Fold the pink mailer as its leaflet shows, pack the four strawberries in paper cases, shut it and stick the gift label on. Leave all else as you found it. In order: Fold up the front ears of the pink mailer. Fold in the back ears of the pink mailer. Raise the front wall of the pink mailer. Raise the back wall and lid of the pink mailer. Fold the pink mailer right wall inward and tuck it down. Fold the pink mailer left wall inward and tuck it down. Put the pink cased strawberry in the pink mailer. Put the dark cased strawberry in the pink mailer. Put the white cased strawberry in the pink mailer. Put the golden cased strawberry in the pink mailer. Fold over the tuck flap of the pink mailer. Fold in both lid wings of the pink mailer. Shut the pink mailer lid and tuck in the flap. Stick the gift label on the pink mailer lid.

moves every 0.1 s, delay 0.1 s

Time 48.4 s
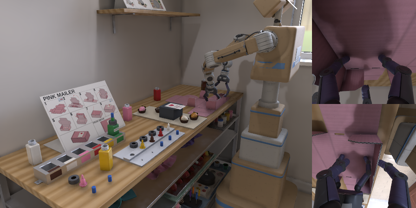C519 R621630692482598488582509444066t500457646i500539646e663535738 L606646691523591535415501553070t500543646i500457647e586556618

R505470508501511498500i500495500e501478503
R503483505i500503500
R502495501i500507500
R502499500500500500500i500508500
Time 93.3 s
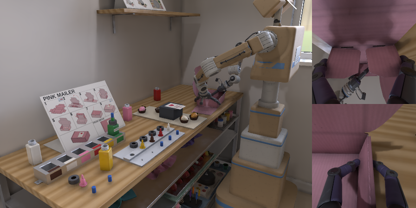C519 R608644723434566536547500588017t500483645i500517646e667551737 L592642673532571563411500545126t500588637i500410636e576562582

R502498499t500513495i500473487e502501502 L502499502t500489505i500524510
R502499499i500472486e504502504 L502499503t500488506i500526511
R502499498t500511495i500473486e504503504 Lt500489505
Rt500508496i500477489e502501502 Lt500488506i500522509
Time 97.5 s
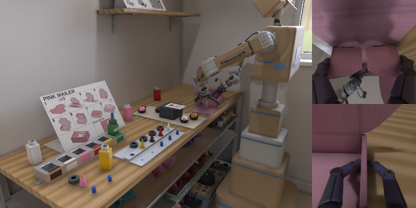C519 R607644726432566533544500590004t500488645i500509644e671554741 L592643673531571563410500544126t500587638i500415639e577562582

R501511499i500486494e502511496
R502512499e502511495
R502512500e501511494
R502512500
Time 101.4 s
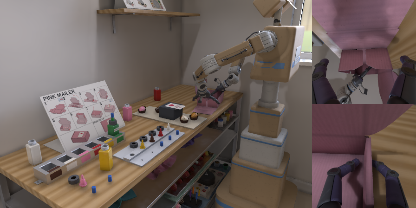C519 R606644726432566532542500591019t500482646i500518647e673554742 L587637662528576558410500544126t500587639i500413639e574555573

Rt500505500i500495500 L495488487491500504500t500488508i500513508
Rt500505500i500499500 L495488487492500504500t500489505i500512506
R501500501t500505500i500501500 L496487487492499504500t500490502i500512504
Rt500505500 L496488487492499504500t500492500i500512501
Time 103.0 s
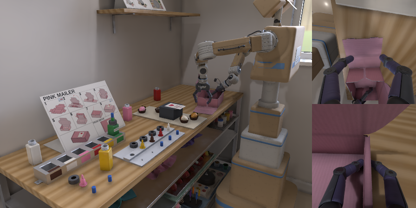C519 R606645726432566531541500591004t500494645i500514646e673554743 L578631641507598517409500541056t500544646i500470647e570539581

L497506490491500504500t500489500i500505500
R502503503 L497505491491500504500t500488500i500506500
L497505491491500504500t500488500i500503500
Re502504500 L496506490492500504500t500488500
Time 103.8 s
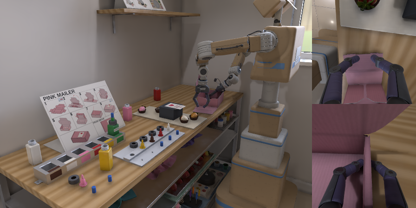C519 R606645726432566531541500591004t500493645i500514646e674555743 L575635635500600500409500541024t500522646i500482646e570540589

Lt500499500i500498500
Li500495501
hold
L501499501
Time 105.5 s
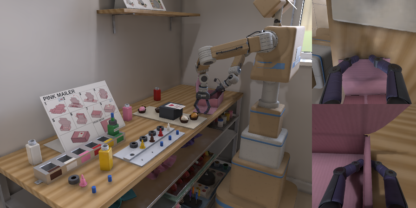C519 R606645727432566531541500591004t500494645i500514646e674555743 L577647637500600499408500540023t500520646i500480646e572547593

L502490503501500499500
L502485503502500499500t500501501
L503481505505500498500
L504479507508500497500
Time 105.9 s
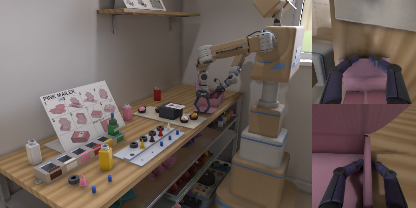C519 R606645727432566531541500591004t500494645i500514646e674555743 L577643637501600502408500539023t500520646i500480647e571545591

L506477510511500495500i500499500
R501503499 L507478514513501494500t500502500
L509480518514501494500i500498500
Ri500481492 L510482521514500494500
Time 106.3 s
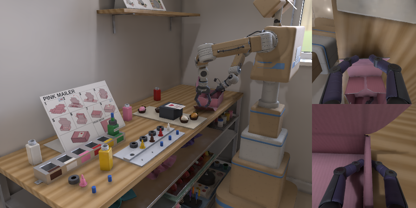C519 R606645727432566531541499591004t500494645i500515646e674554743 L579634642508598518408500540023t500520646i500480646e570542581

L511486523512500495500
L511491523510500496500i500498501
L512497524506501497500
L510503522501501499500e501502521
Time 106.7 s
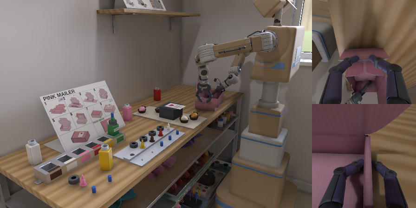C519 R606645727432566531541499591004t500494645i500515646e674555743 L583631651513594530408500540025t500521646i500480646e570544580

L507509518496500502500i500498501
L504512512493500503500i500499500
L502509506495500503500i500501500
hold
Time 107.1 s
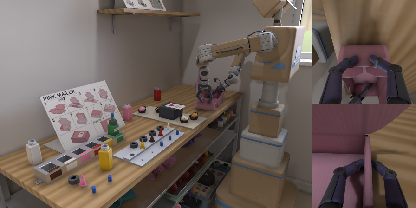C519 R606645727432566531541500591004t500494645i500515646e674555743 L584635656511596524408500540026t500522646i500478647e571544590

hold
L501499500500500500500
Li500501499
L501500500499500500500
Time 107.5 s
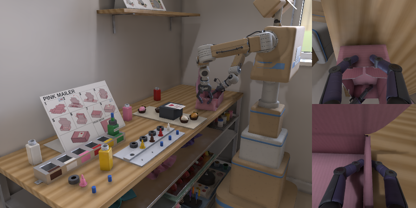C519 R606645727432566531541500591004t500494645i500515646e674555743 L584635656510597524408500540026t500522646i500479647e571544591

L499507498496500502500t500499500i500501499
L497515496494500503500
L497519495492500503500
L498519494492500503500
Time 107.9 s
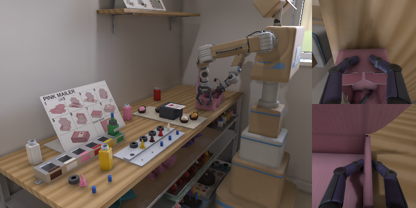C519 R606645727432566531541500591004t500494645i500515646e674555743 L583641654508598516408501540024t500521646i500480646e573546596

L499515498494500503500
Rt500509496 L499511501496501503500i500499501
L500499503499507503500t500501500
L501488503502513505500
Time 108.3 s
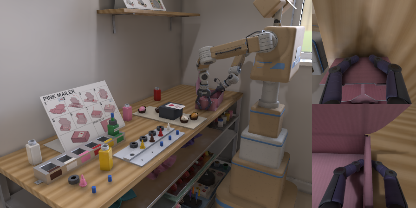C519 R606645727432566531541500591004t500494645i500515646e674555743 L582645653504599510410499543024t500520646i500480647e574548600

L502483504505516507500
L503485505506516510500t500502501
L504487506506516512500t500503501
L505487508506515512500
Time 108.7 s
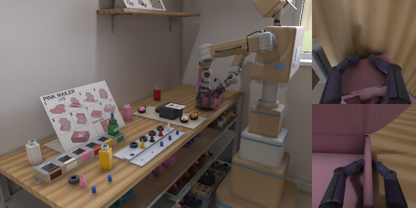C519 R606645727432566531541499591004t500494645i500515646e674555743 L581640654493598516422485561023t500519645i500479647e573544598

L506487511507513513500
L507487513509511514500t500505502
Ri500480491 L508488515510510515500
L508489517510510515500t500507503
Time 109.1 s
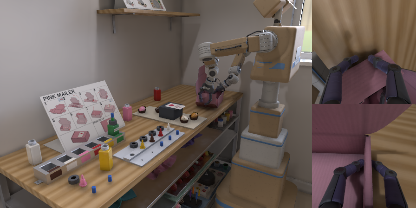C519 R606645727432566531541499591004t500494645i500515646e674555743 L582634658477593529437463569021t500517645i500479647e572543598

L508492518509510514500t500508503
L508495519509509515500t500509503e504507510
L508497520508508515500e507508515
L507498520506508516500t500507502
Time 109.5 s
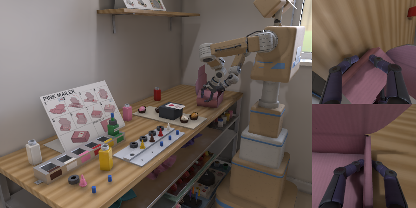C519 R606645728432566531541499591004t500494645i500515646e674554743 L584631666462582543456443569028t500523647i500479647e574545602

L507496521503509515500t500503501
L507494521499511514500t500501500
L505495515495513512500t500499500
L502497508493514510500t500498499
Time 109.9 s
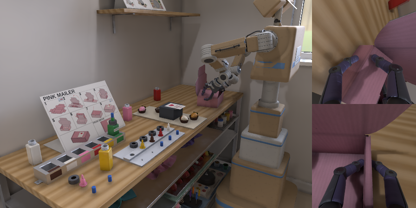C519 R606645728432566531541499591004t500494645i500515646e674554743 L586630674454574549479437575030t500526648i500479647e578546611

L500499504491514510500t500498499
L500500503491514510500t500497499
L500501503491515510500t500497499
L500501503491515510500
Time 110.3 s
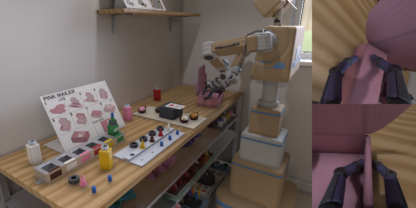C519 R606645728432566531541499591004t500494645i500515646e674554743 L586630676454573550504446584027t500523647i500479647e580542616

L500501502490514510500t500497500
L499501502490513509500t500498500e504495508
L498501502490513509500t500498500e503499504
L498501502490514510500
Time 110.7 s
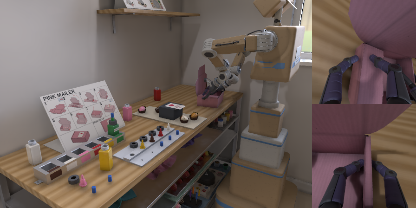C519 R606645728432566531541500591004t500494645i500515646e674554743 L585631677453574548528460587025t500521646i500479647e582540619

L498501502490514510500e502502502
L498502502489513510500
L498506501489509509500
L499509502489504509500
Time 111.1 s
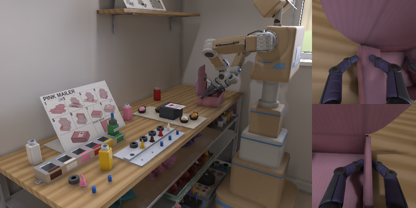C519 R606645728432566531541500591004t500494645i500515646e674555743 L584632678452575546548479585025t500520646i500479647e584540622

L501515502489496509500
L503519502490491510500
L504520501494490511500t500500499e536538520
L504518500497493511500t500499499e532537511
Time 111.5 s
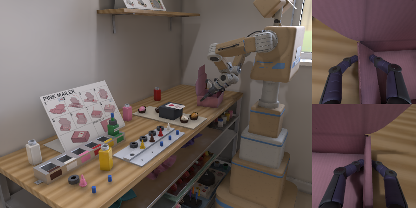C519 R606645728432566531541500591004t500494645i500515646e674555743 L584639679439572532543496590026t500521646i500479647e596551632

L502512498499496508500i500501499e521526504
L501504498
hold
Lt500499500i500501500
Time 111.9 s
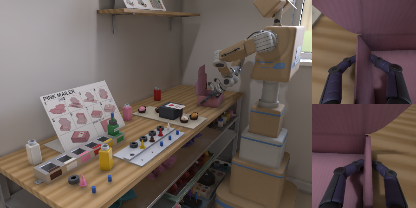C519 R606645728432566531541500591004t500494645i500515646e674555743 L585642679433568529540500592025t500521646i500479646e601558633

Lt500496499i500508498
Lt500489496i500518494
L499500498t500481493i500527488e498504496
L499500498500500501500t500480492i500529486e497505495
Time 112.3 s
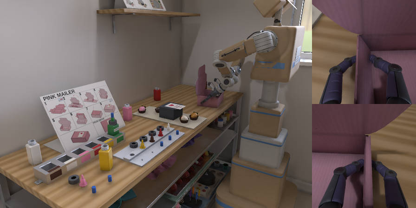C519 R606645728432566531541500591004t500494645i500515646e674555743 L584642679433568529540500592019t500518645i500483646e601558632

Lt500487495i500521491e498506495
L500499499t500490496i500516494
L500500499501501501500t500492497i500513495
L499500499t500494498i500511497
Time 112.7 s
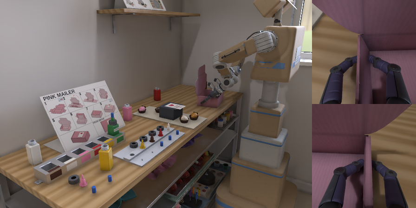C519 R606645728432566531541500591004t500494645i500515646e674554743 L584642678432567529540501592016t500517645i500484645e600560631

L499500498t500492498i500513496
Lt500490496i500516494
Lt500487495i500519493
Lt500485494i500521491
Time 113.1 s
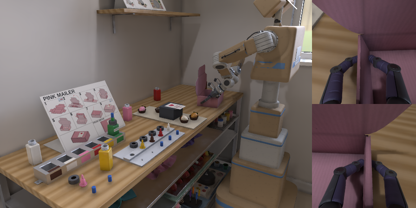C519 R606645728432566531541500591004t500494645i500515646e674555743 L584643678432567530541500591016t500517645i500484645e600560630

Lt500483493i500524489
Lt500482491i500526487
Lt500482492
Lt500481491i500527487
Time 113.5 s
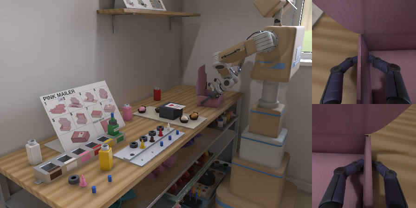C519 R606645728432566531541500591004t500494645i500515646e674555743 L584643678432567530541500591014t500516644i500485644e600560630

Lt500482492
hold
hold
Rt500508496i500479490
L500500500
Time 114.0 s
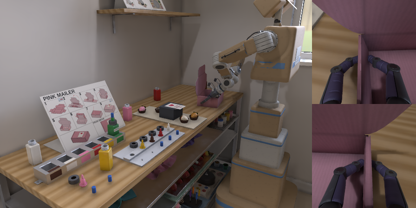C519 R606645728432566531541500591004t500494645i500515646e674555743 L584643678432567530541501591013t500516645i500486644e600560630

hold
hold
hold
L500501499
L500503499
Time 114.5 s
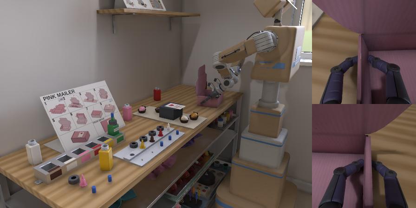C519 R606645728432566531541499591004t500494645i500515646e674555743 L584643678432567530541501591013t500515644i500486644e600560631

L500504499501500501500
L501504500e501505498
L501505500e500506496
L501505500e500506496
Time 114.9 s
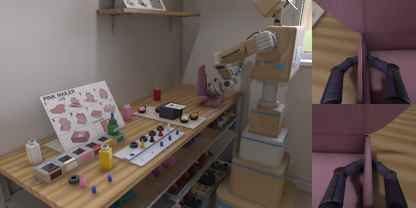C519 R606645728432566531541499591004t500494645i500515646e674555743 L584644678431566530541501591009t500512644i500486644e600562630

L501504500
L501503500501500500500
hold
hold
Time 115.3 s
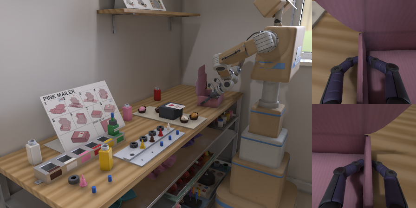C519 R606645728432566531541499591004t500494645i500515646e674555743 L583644678431566530540501592007t500511643i500487644e600562629

L502504500
L502505500
L502506500
L502506500
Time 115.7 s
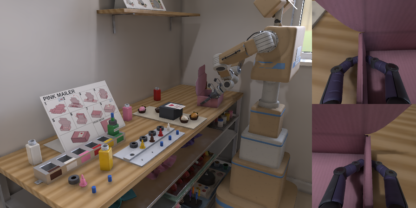C519 R606645728432566531541499591004t500494645i500515646e674555743 L583644678431566530540501592006t500509642i500487644e600562629

L502506500
hold
hold
Lt500490495
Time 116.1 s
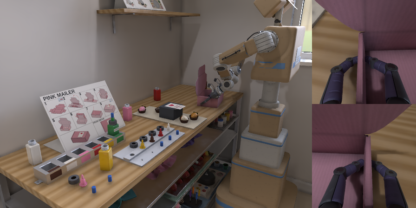C519 R606645728432566531541499591004t500494645i500515646e674555743 L583645678431566529540501592004t500508642i500487644e600562629

hold
L502506500t500493497i500522491
L502509500t500495498i500519493
L502511500t500497499i500517494
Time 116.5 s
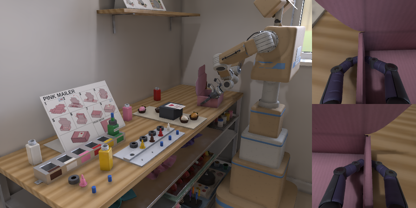C519 R606645728432566531541499591004t500494645i500515646e674555743 L583645678431566529539501592004t500507642i500486644e600562629

L502512500t500499499i500516494
L501512499i500515494
Lt500501500i500515495
hold
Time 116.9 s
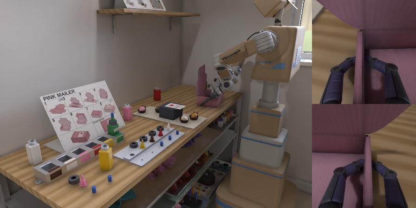C519 R606645728432566531541500591004t500494645i500514646e674555743 L584646678432568528539501592005t500508642i500485645e600562629

Li500514495
hold
hold
Li500514495
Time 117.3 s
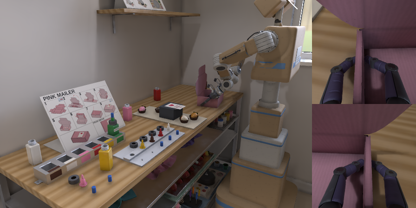C519 R606645728432566531541500591004t500494645i500514646e674555743 L584646678433569528539501592006t500508642i500485645e600562629

L500503500t500501501i500512496
L501495501t500507502i500505498
L501491502t500512504i500496501
L501492501t500512503i500493501
Lt500508502i500494501
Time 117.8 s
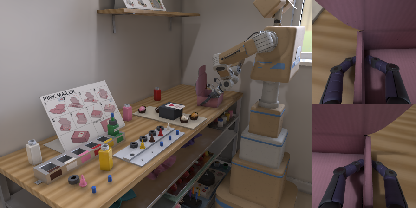C519 R606645728432566531541499591004t500494645i500515646e674555744 L584644679432567529540501592018t500517645i500482646e600562629

Li500495501
Li500498500
Li500500499
Li500501500
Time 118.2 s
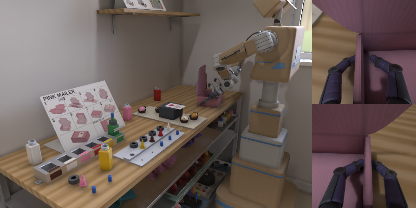C519 R606645728432566531541500591004t500494645i500514646e674555743 L584644679431566530540500591028t500522646i500478646e600562629

L500499497
hold
hold
hold
R501501498 L500501496t500495500i500506500
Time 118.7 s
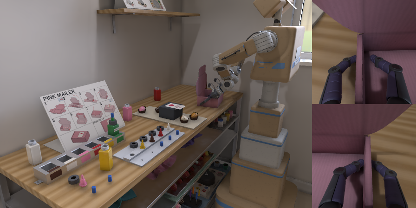C519 R606645728432566531541500591004t500494645i500514646e674555743 L584644678431565531540500591027t500522646i500478647e600563629

R501499496t500507497i500480491 L498503492500501500500
R499499487500502501500 L492502485500503500500t500495500i500506500
R497500475500505501500t500507497i500482491 L486500480500506500500t500495500i500506500
R494500465501508502500i500482492 L480500474500508500500t500495500i500506500
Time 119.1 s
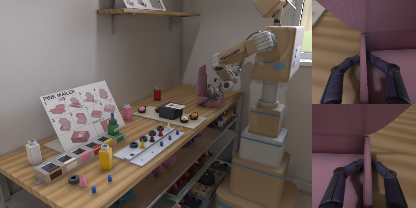C519 R605645724433566533544500590004t500493645i500514646e673557741 L581645674432566533544500590015t500516646i500485647e595561626

R494499461501509501500 L477500470500509500500t500495500i500506500e470474482
R495499464500508501500t500506497 L480500473500509500500t500495500i500506499e474476482
R497500473500506501500 L485499480501507500500t500499500i500502499e482480487
R499500485 L493499489t500496498i500507497e493490494
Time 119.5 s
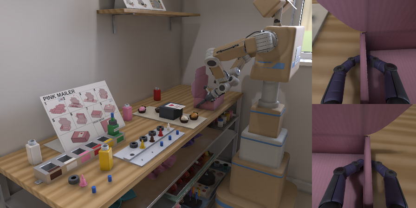C519 R603645711437566541554500584004t500493645i500514646e672568732 L573645664437566541554500584007t500512646i500489647e585552619

L497499496500501501500t500492496i500513494e498496499
Lt500489495i500516492
hold
Rt500510495i500478489 Lt500487494i500520490
R501500498t500520489i500466479e492495495 Lt500477487i500533480
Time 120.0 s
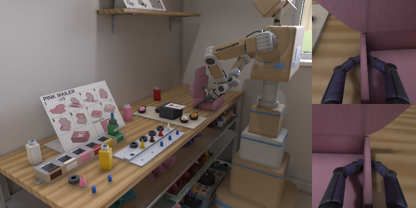C519 R603645710437566541555500584004t500493645i500514646e672569730 L572645663437566541555501584004t500511646i500490646e584551618

Rt500527482i500457468e485489491 Lt500470481i500542469
Ri500457468e480484487 Lt500470480i500542468
Ri500456468e479482483
Re478480480
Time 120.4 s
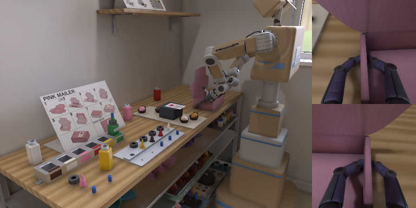C519 R603645710437566541555500584002t500495645i500514645e666563727 L572645663437566541555501584002t500510645i500491646e584551618

Re478480477
R502499498t500519489i500466480e481482477 Lt500478488i500532480
R502498498t500506498i500489496e487487483 L501498500t500493497i500510496
R501497499t500499500i500501500e493494490 L501497500t500501500i500499500e498500497
